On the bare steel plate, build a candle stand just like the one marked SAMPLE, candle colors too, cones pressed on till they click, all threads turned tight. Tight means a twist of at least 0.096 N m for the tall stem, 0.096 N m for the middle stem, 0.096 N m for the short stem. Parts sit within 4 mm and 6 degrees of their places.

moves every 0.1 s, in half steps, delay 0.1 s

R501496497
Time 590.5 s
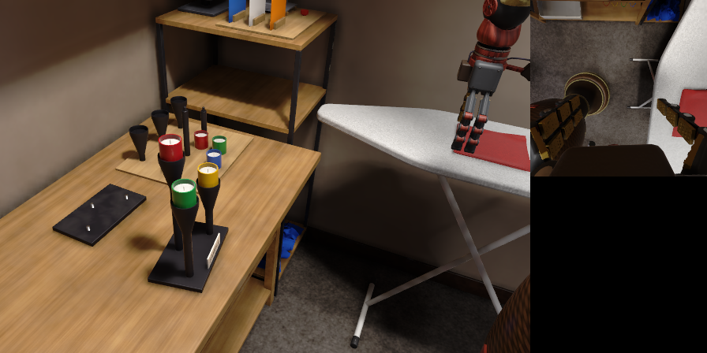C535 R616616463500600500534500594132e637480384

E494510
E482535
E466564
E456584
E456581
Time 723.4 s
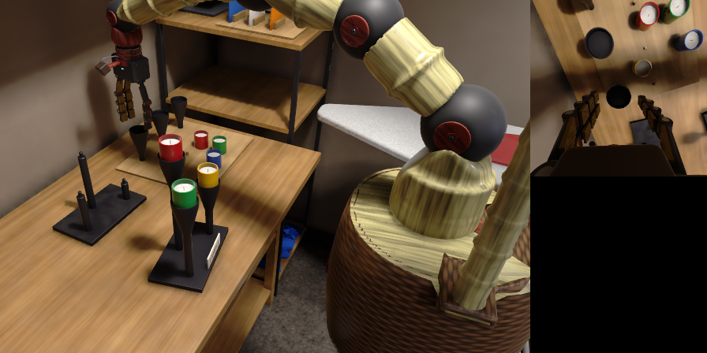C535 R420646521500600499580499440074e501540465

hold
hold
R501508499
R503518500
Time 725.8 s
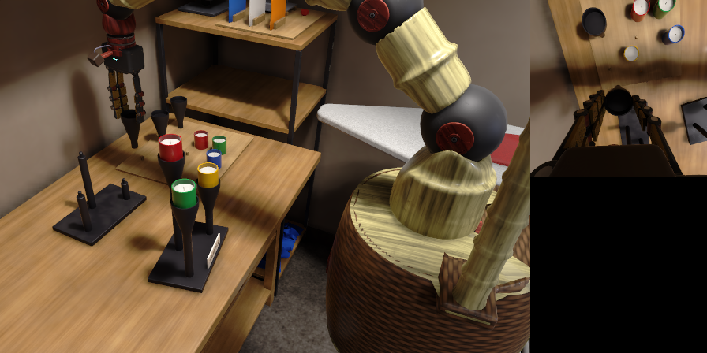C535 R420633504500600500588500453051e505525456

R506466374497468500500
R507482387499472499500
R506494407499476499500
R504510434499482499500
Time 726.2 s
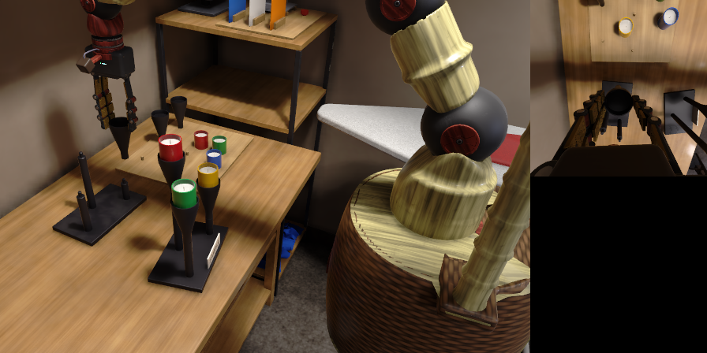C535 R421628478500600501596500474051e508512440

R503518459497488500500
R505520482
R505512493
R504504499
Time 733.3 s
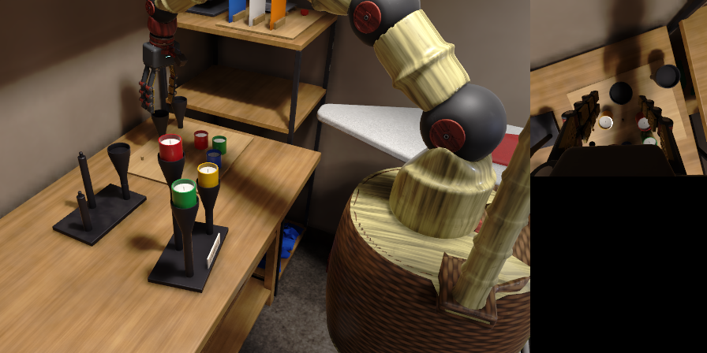C535 R431644545487599509561501579074e512533473

hold
R503500497503500500500
hold
hold
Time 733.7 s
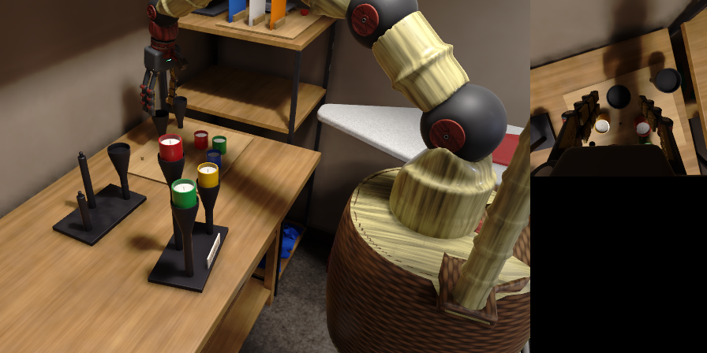C535 R431646546487599510560500580074e512534474

hold
hold
R500496497
R500494494
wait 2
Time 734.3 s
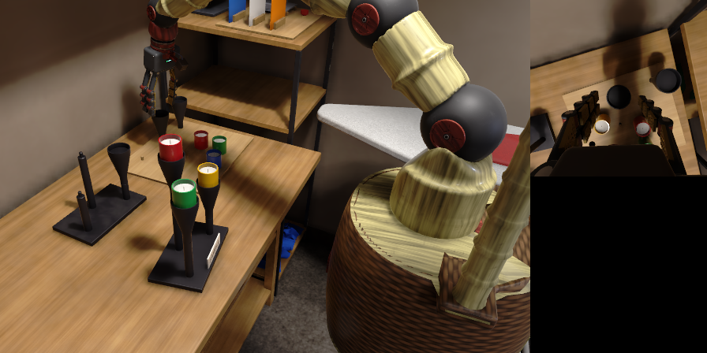C535 R431646546487599510560500580074e512534473

hold
hold
R501508499
R500520500
R500530500
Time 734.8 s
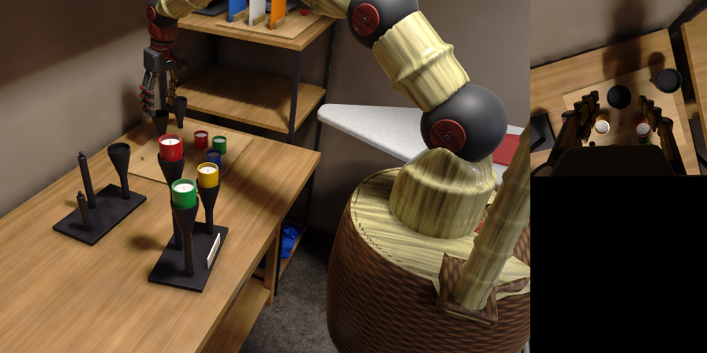C535 R431647546487599510560500580074e512535474

R497528500500500500466
R497520500
R499514499
R501506499
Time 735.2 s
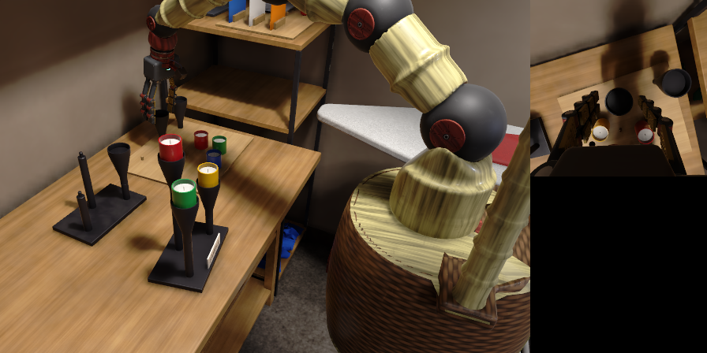C535 R430653546487599510560500580072e510539475

hold
hold
hold
hold
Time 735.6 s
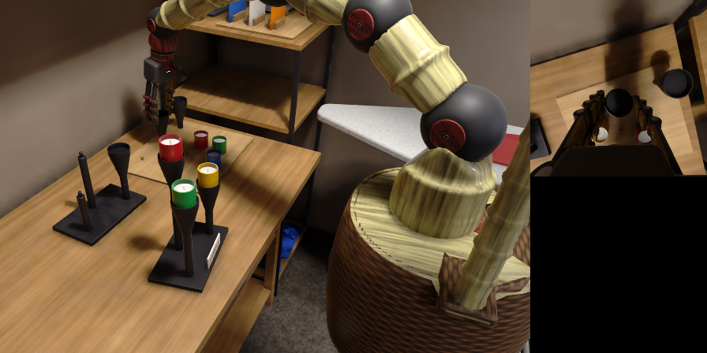C535 R430654547487599510560500580052e510540475

hold
R500482497
R502464496
R503430492
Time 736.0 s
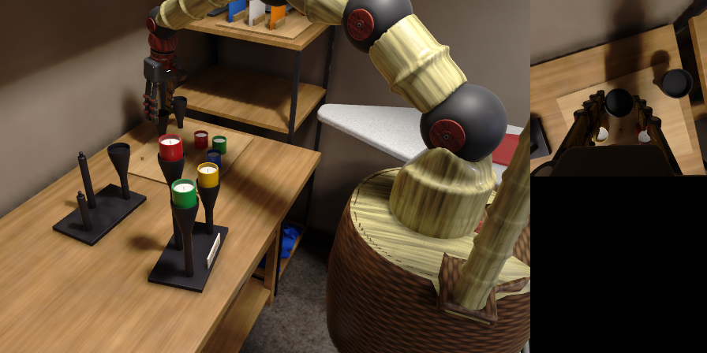C535 R430653547487599510560500580051e510540475

R505404482
R506382456500496500500
R511380427500494500500
R511390397500492500500
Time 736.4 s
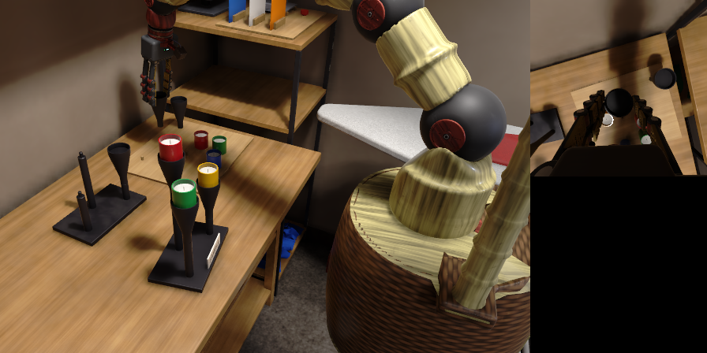C535 R431631539486598510558500581051e515522467

R507404379499490499500
R501424366497488497500
R494438361499486499500
R490452357499484499500
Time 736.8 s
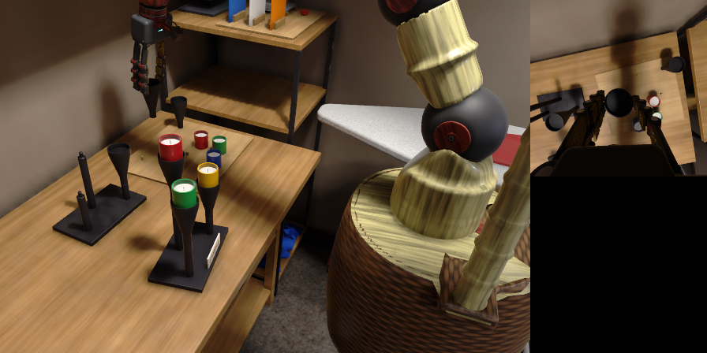C535 R431617518485598510553499585051e520508456

R484458354497482500500
R477464352497482500500
R470472350497480500500
R463480351499480499500
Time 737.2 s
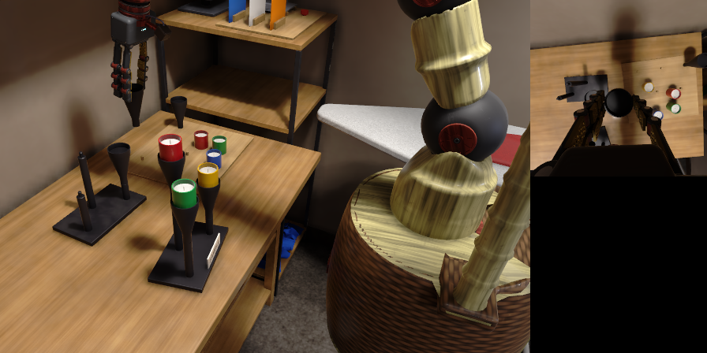C535 R427609489484598508543500590051e523498441

R457488354499478499500
R450498355497478500500
R446508362497480500500
R446522381497482500500
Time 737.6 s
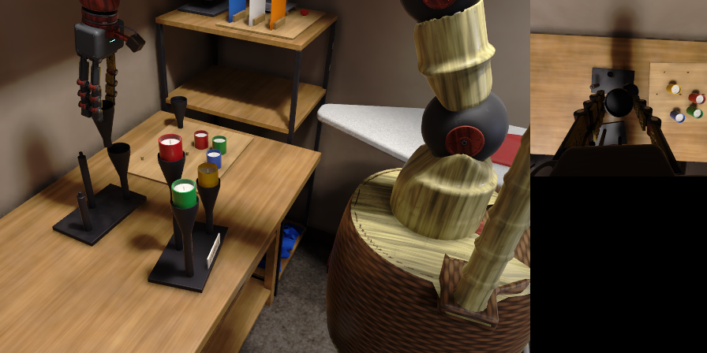C535 R417608461484599505529500596051e521496429

R453534402499486501500
R467542435499490501500
R482540463499494501500
R492530486
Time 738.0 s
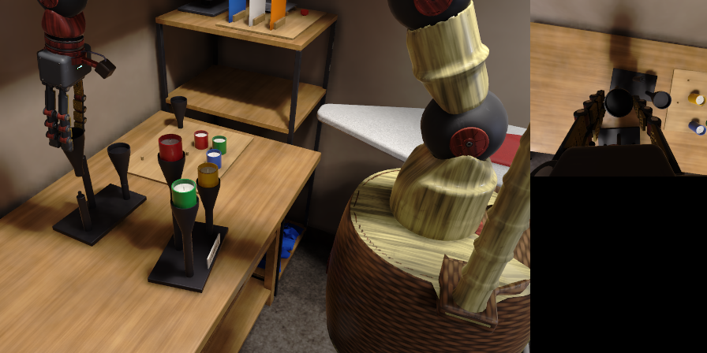C535 R408615443484599504521499598051e513500421

R499520496
hold
hold
hold
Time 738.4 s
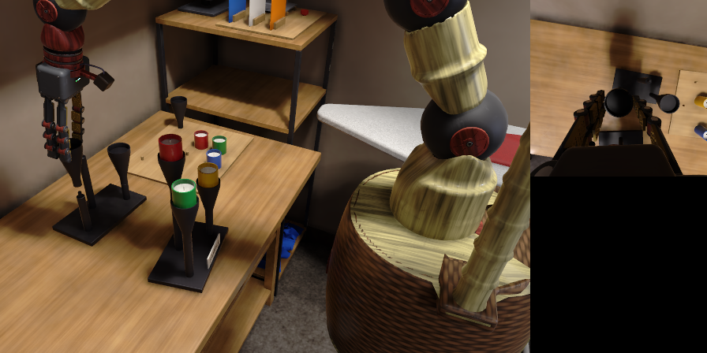C535 R407619442484599503520500598051e511503421

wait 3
R503496503
R504496504
hold
R504496504
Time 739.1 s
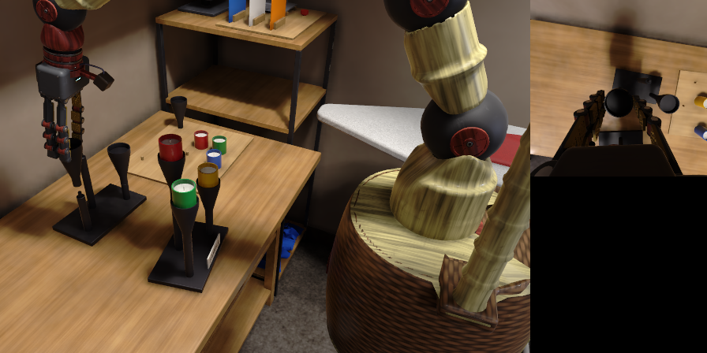C535 R407619442484599503520500598051e511503421

hold
hold
hold
R501504501
R500510500
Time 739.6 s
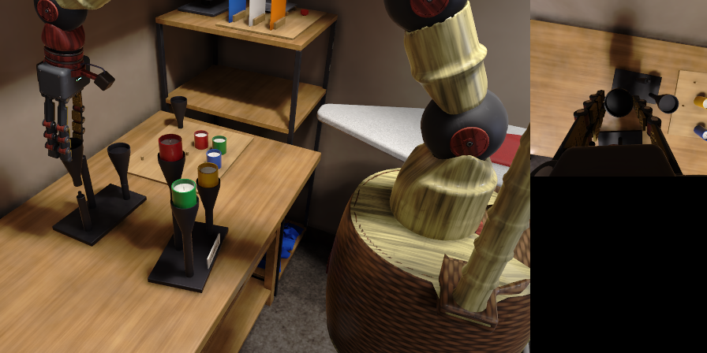C535 R407619442484599503520500598051e511503421

R501516501
R501514501
R504516502
R504516502
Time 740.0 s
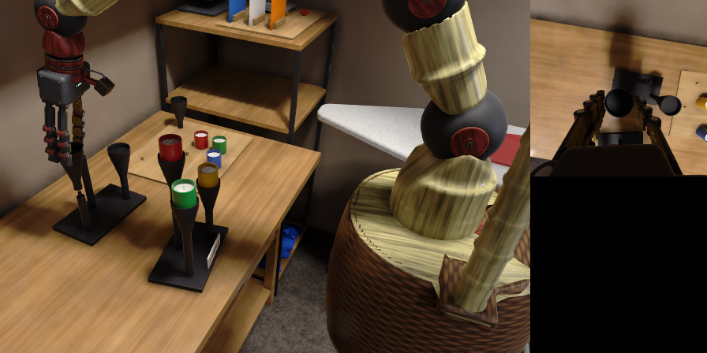C535 R406623442484599503520500598051e510504422

R504516502
R501514501
R501508501
R503504500
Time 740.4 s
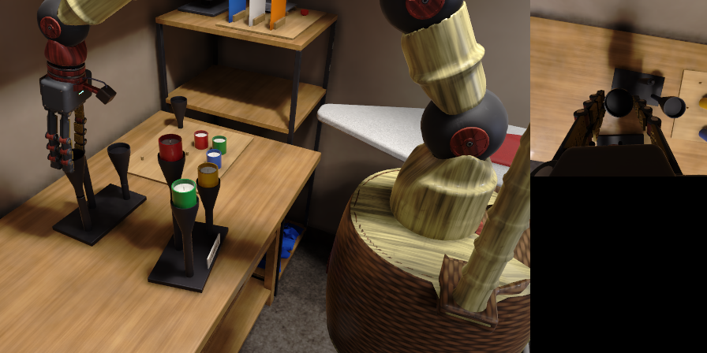C535 R407627442484599503520500598051e509506422

hold
hold
R504508502
R506514500
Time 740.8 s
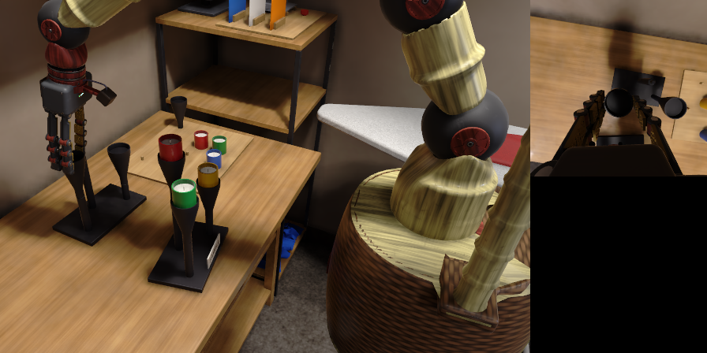C535 R407627442484599503520500598051e508506422

R506520500
R506526500
R506528500
R507528499
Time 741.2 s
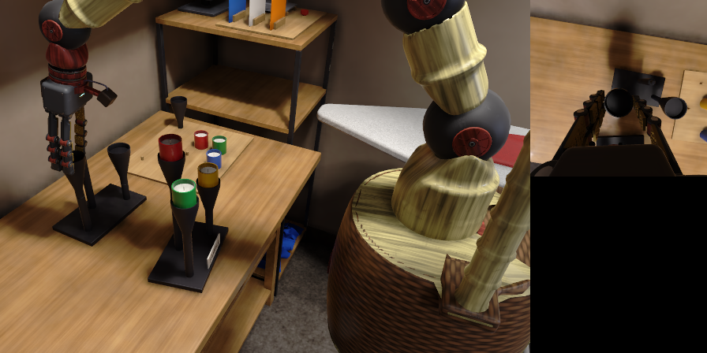C535 R407627442483598504520500598051e508507422

hold
R508528500
hold
hold
R506516500
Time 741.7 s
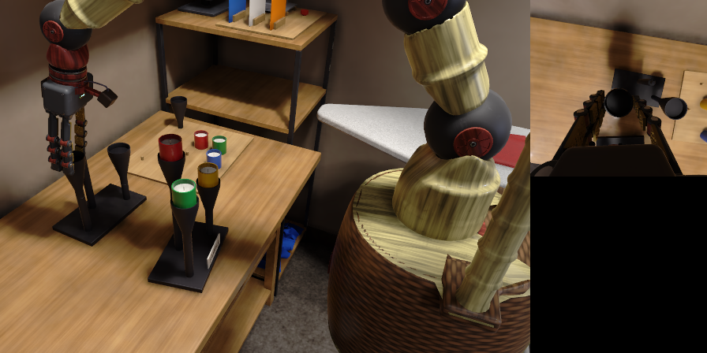C535 R407627442483598504520500598051e508507422

R504506502
R504498502499502499500
R503492500
R503490500
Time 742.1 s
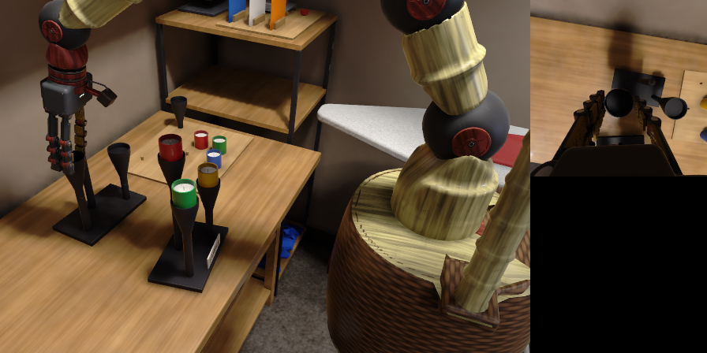C535 R407627442483599503520500598051e508507422

hold
hold
R503490500500504500523
hold
hold
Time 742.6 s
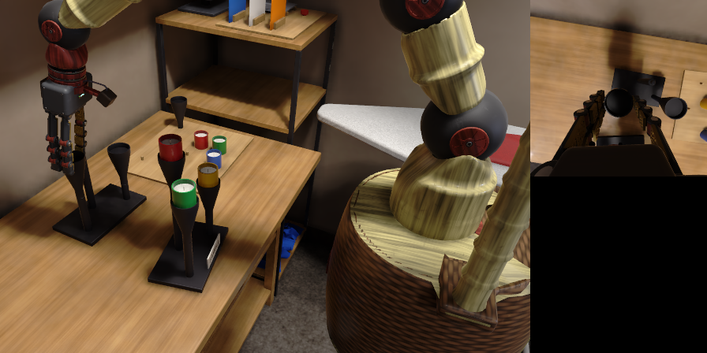C535 R407627442483599504520500598051e509506422

hold
hold
R504496502
hold
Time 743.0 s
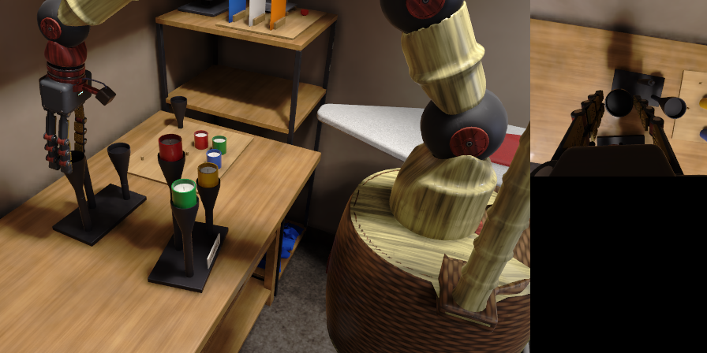C535 R406626442483598504521500598060e509505422

R503500503
hold
hold
hold
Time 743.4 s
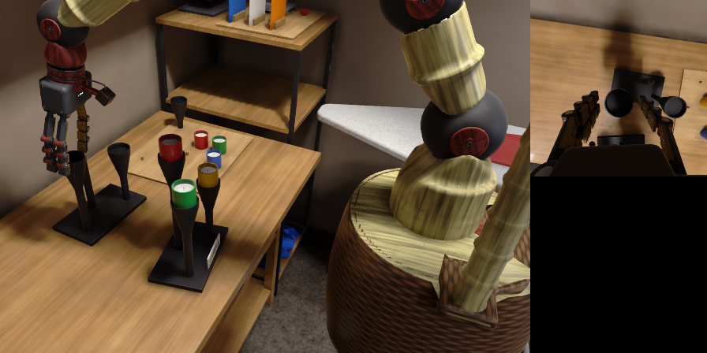C535 R406627442484599504522500598074e509506422

hold
R506484500
R508468503
R515446516
R526436536499504501500
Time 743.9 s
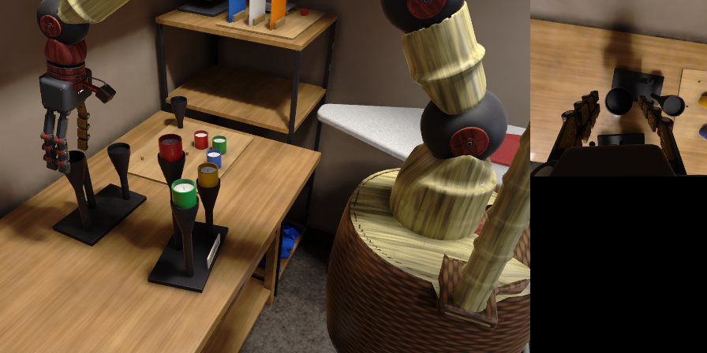C535 R407624442483599504522500598074e510504421

R535442573500508503500
R543462608501512504500
R545486633503514506500
R543502640503516506500
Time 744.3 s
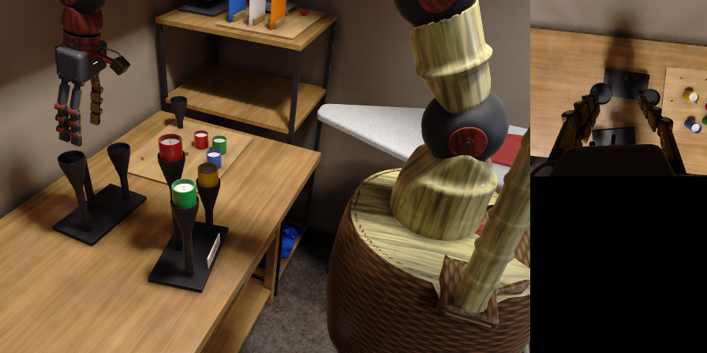C535 R413614455482598505526500596074e517498426

R541512642503516506500
R540516640503516506500
R540520640504516507500
R540524640504516507500
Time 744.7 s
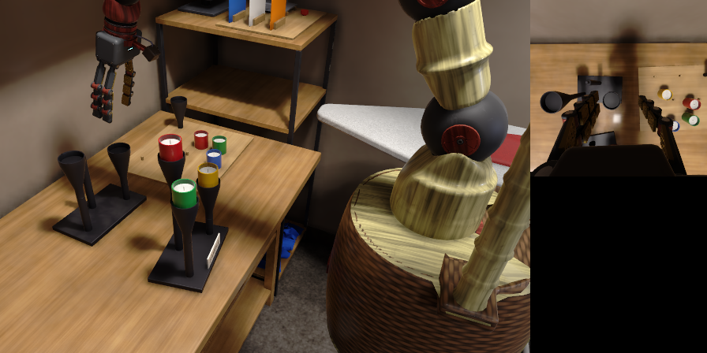C535 R422617486478597508538501593074e522500440

R540528640505516506500
R539532639505514506500
R536536639505514506500
R536536636505514506500
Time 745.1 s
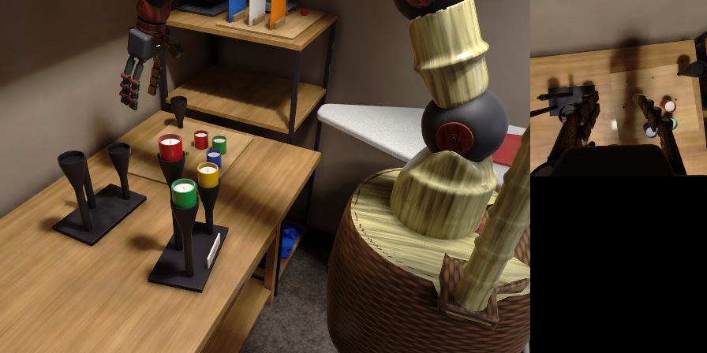C535 R429622511475596512546501589074e523504450

R534538637505512506500
R533540636505512506500
R532544634505512506500
R531544630505510506500
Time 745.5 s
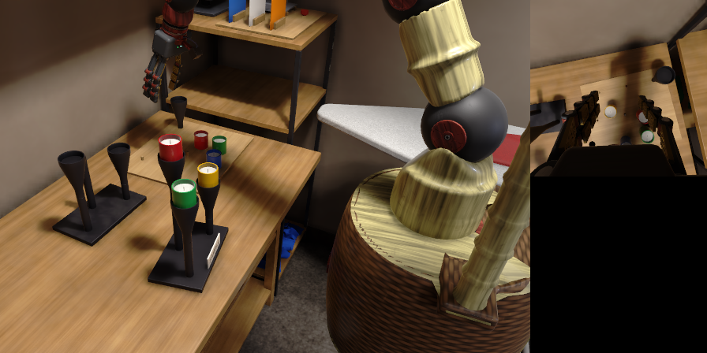C535 R437630538473595516553501585074e524513464

R527544617505508506500
R522542600505508506500
R511536571
R504528548504504502500
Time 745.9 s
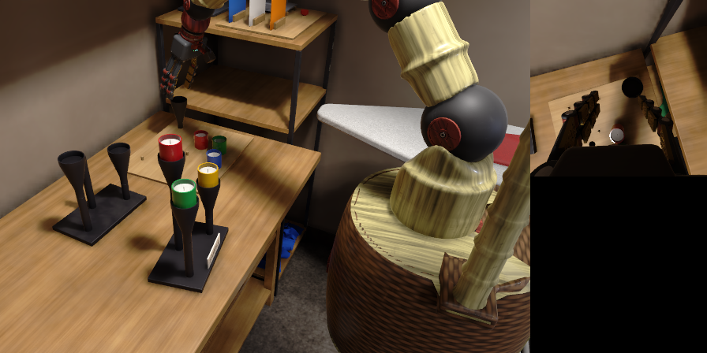C535 R442640563471594520559501581074e524526478

R499520525
R498514510
R499504501
hold
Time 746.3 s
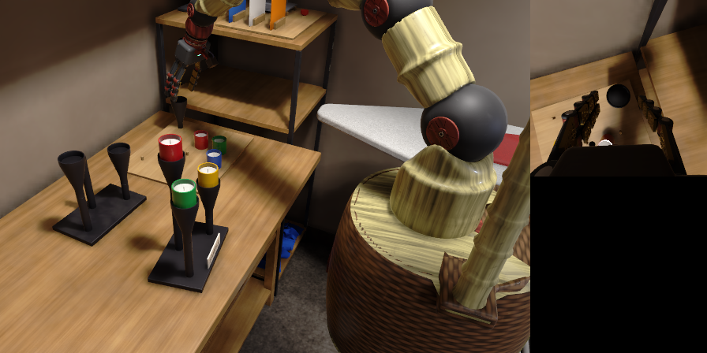C535 R443645570471593521560500580074e524533482

R500496497
hold
hold
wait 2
R502494493
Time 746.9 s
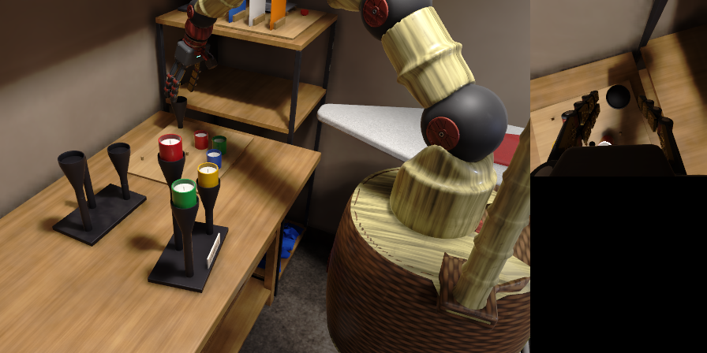C535 R442646570471593522560500580074e523533482

R500494492
hold
hold
hold
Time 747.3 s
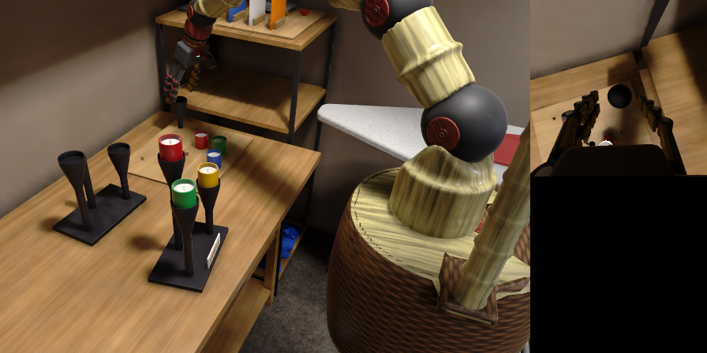C535 R442646570471593522560500580074e523533482

R500508503
R497520506
R494530505
R491526505501500501466
R493522501
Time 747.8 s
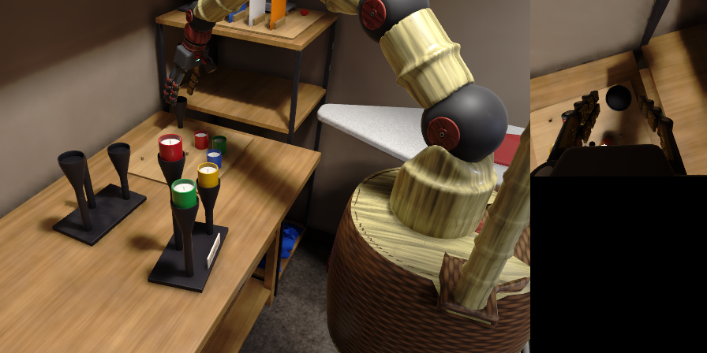C535 R441650571471593522560500580074e522537483

R496514501
R499506499
hold
hold
